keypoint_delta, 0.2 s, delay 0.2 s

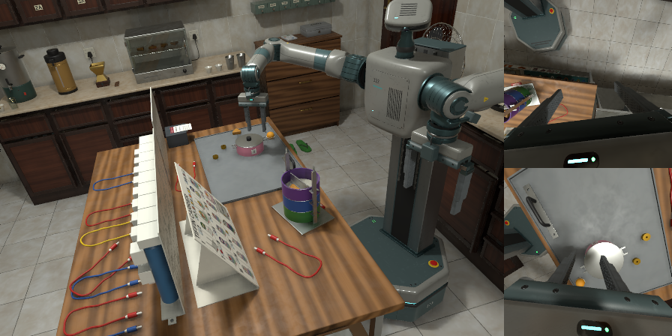R -62 765 1547, 0 100 -1, -95 1 30, 60. L 389 609 756, 0 100 0, 50 0 -87, 128. Base. Camera 915, -6 53 84, 99 11 0

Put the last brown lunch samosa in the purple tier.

R448525607501500516495499487 L500500500500500500500500500 B500500500
